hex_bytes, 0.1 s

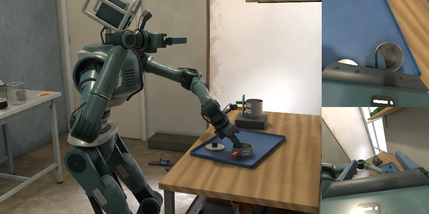R 32 146 1458, 74 7 67, 67 4 -74, 110. L 297 590 1571, 56 80 20, 33 0 -94, 4. Base. Camera 626, -1 26 97, 100 3 0

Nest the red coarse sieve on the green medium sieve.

8008008008008008000008787F47757FA7FF80FFFF800800800
